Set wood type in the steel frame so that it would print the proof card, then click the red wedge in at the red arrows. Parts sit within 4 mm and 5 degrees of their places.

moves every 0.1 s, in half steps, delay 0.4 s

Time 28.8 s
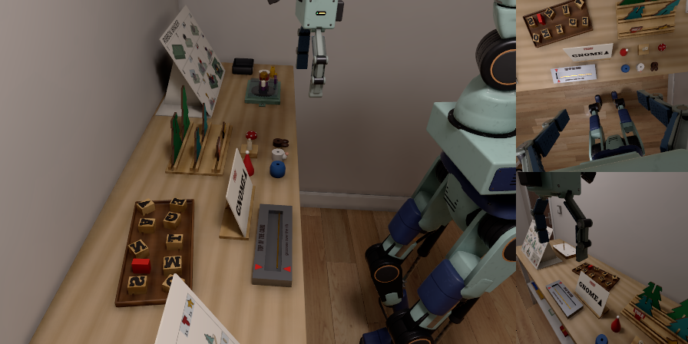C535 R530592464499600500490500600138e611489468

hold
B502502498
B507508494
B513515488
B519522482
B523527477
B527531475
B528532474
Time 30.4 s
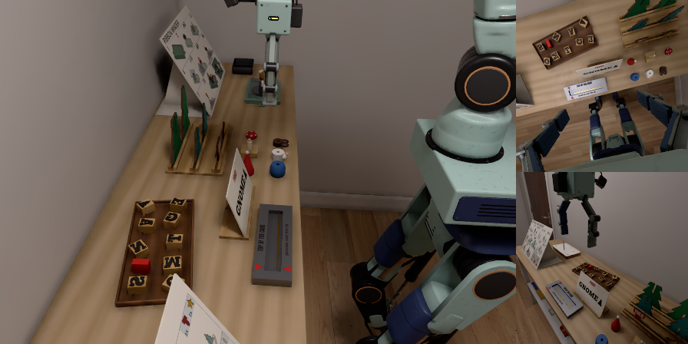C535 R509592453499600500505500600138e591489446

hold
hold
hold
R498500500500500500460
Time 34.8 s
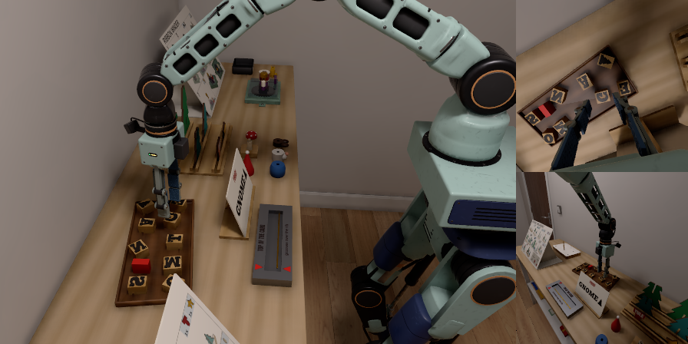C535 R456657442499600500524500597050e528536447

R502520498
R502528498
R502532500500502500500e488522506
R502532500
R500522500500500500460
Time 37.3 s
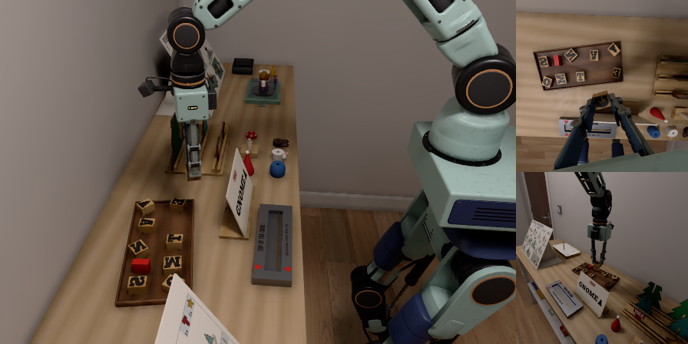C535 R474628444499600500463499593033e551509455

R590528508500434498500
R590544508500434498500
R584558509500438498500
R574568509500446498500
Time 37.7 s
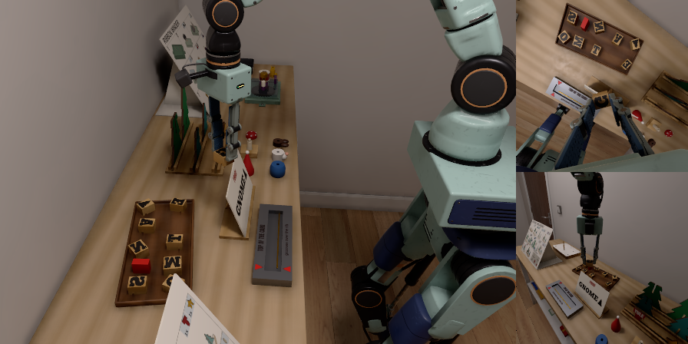C535 R489622445499600500425499567033e561502457

R546580506500466498500
R524590501500484498500
R508580500500494500500
R502560500
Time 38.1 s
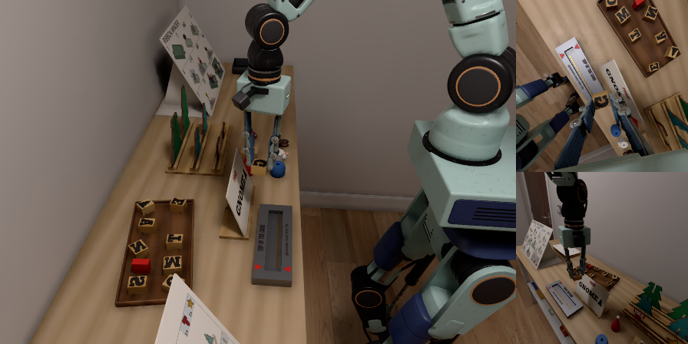C535 R510633447499600500402499519033e569499462

R500546500
R498536500
R500518500
hold
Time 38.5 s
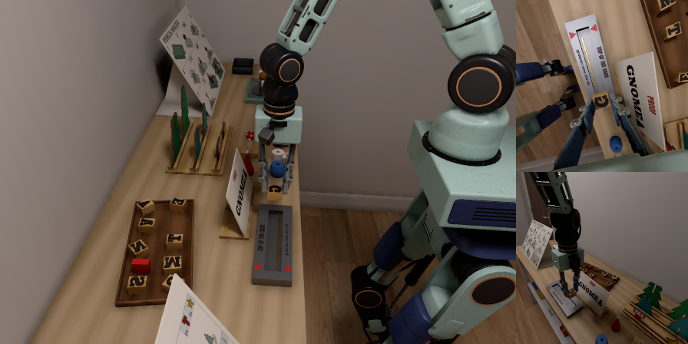C535 R515651448500600500400500506033e558506464

R500500500
hold
hold
hold
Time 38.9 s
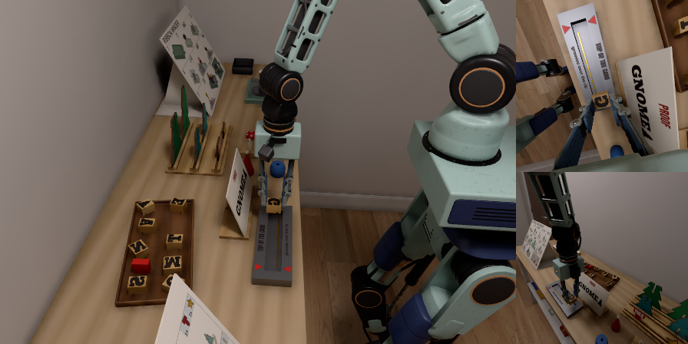C535 R515657448500600500400500507033e554509463

R504500500
R506504502
R506512502
R504520500
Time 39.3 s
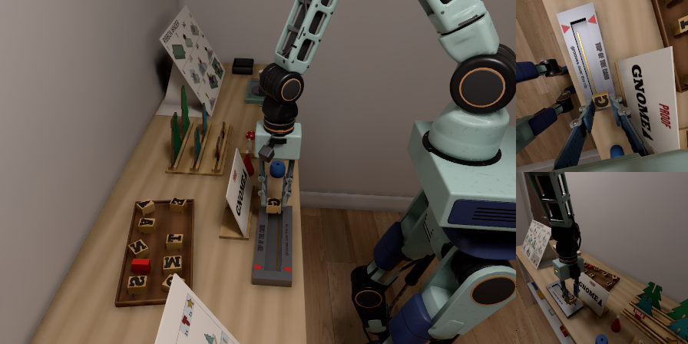C535 R515657448500600500400500507033e554509463

R502524500
R500524500
R500520500
R500518500
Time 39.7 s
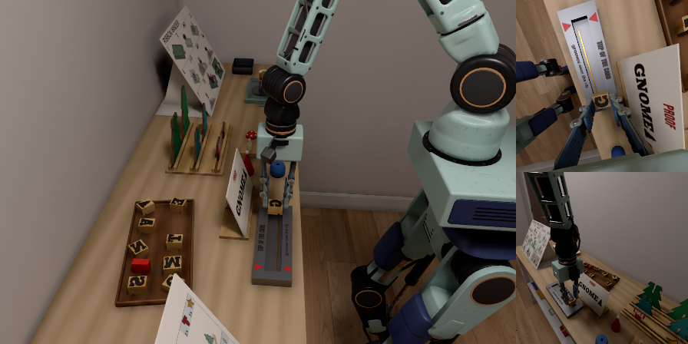C535 R516659448500600500400500507033e553509463

R500510504
R500504506
R500500508
R500500508
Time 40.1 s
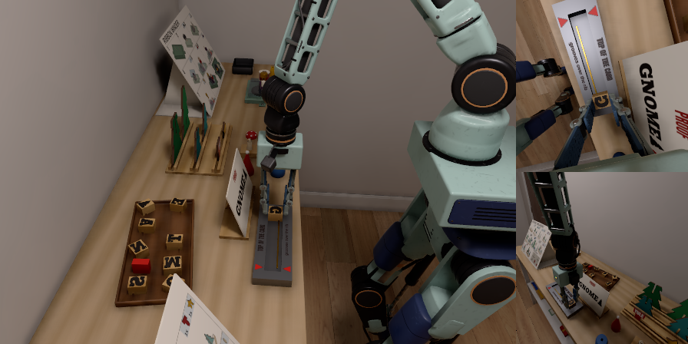C535 R517664448500600500400500507033e548513462

hold
hold
R500500504502500500517
hold
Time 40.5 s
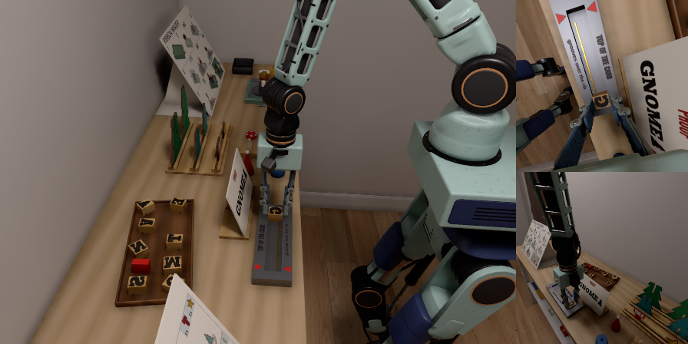C535 R517664449500600500400500507033e549513463

hold
hold
hold
hold
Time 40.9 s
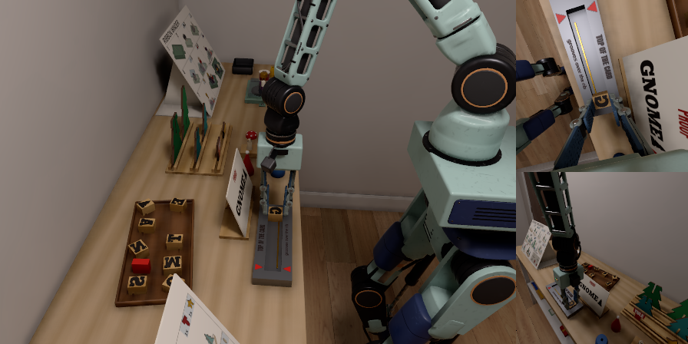C535 R517664449500600500400500507041e548513463

R500492500
R500476500
R500452494
R499428486
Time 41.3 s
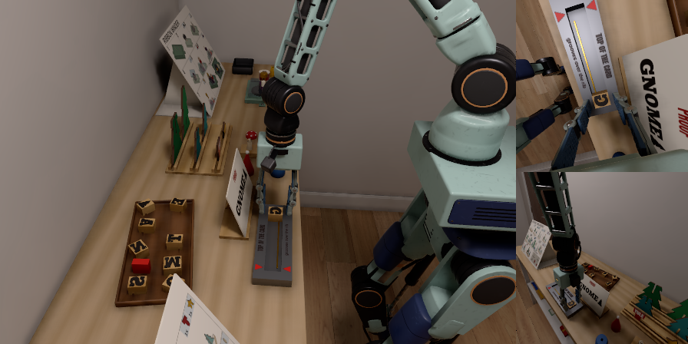C535 R517664449500600500400500507050e548513462

R494426458
R489440418
R478458395500502498500
R468466387500506498500
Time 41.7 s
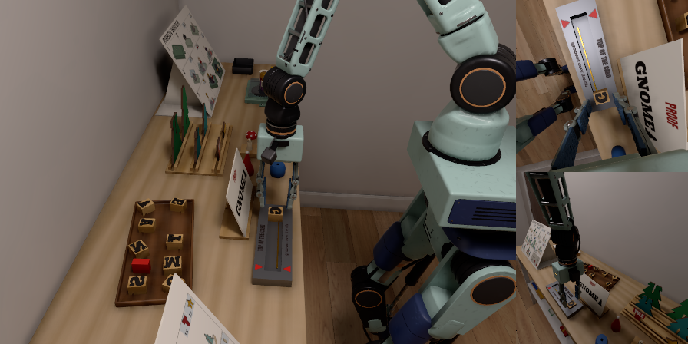C535 R516655448500600500400500507050e556507463

R446474404498514500500
R417486425498524500500
R394498452498532500500
R383510477498536500500e434556491
